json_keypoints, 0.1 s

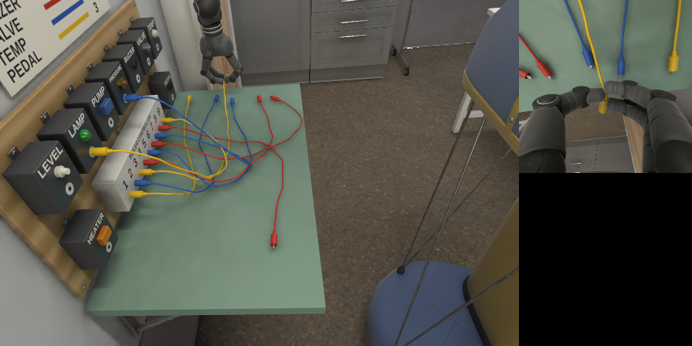R 756 -551 860, -2 -10 -99, 97 -23 0, 0, tips 0 -12 159, 15 6 157, -15 13 159. Base. Camera 534 523 1410, 10 -73 -67, -99 -4 -9
{"arm": {"points": [758.4, -539.3, 979.2, 746.0, -549.2, 859.9, 765.5, -553.8, 859.9], "thumb": [0.0, -11.5, 158.6], "index": [15.2, 6.4, 157.1], "middle": [-15.2, 13.1, 159.2]}, "base": [0.0, 0.0, 0.000]}

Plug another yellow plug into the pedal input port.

{"arm": {"points": [760.8, -525.5, 983.3, 749.2, -537.0, 864.0, 769.1, -538.1, 863.9], "thumb": [0.0, 4.6, 147.2], "index": [15.2, -1.7, 152.0], "middle": [-15.2, -3.5, 151.6]}, "base": [0.1, 0.0, 0.000]}
